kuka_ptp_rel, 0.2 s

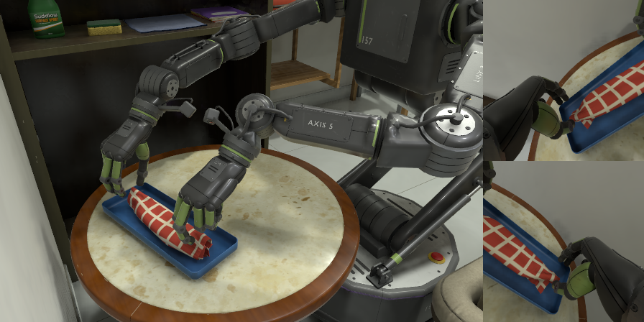R joints 73 9 -75 40 63 -42 8, 714 -55 628, 10 3 -99, 90 42 10, 37, tips 15 21 124, 24 73 125, 6 73 125, -10 41 66, -22 40 59. L joints 64 26 -70 79 26 -74 67, 642 152 633, 11 3 -99, -96 -24 -11, 38, tips 15 -21 124, 23 -73 125, 6 -73 125, -10 -40 66, -21 -39 60. Torso joints 176. Base. Camera 831 655 1087, -41 -76 -51, -88 48 -1

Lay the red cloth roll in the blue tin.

R: PTP_REL {A1 2.65, A2 5.62, A3 -1.72, A4 8.35, A5 1.58, A6 -4.88, A7 3.02}
R: GRIP(37.7)
L: PTP_REL {A1 1.67, A2 4.07, A3 0.90, A4 7.40, A5 4.16, A6 -4.92, A7 0.11}
L: GRIP(38.2)
